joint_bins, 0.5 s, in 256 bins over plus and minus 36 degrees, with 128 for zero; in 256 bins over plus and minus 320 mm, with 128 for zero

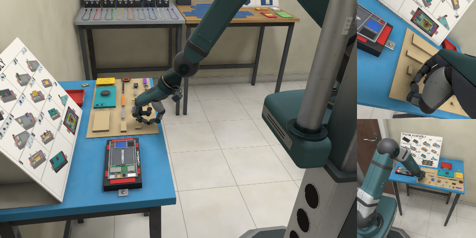R joints -71 37 114 -7 0, 226 527 14, 0 0 -100, 33 95 0, 0, tips 17 35 107, 19 54 108, 7 44 69. Torso joints 600. Base. Camera -598 562 542, 84 -14 -53, -14 -99 3

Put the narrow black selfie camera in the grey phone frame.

111 136 92 157 128 1 128 128 128 128 128 128 128 128 128 128 128 128 128
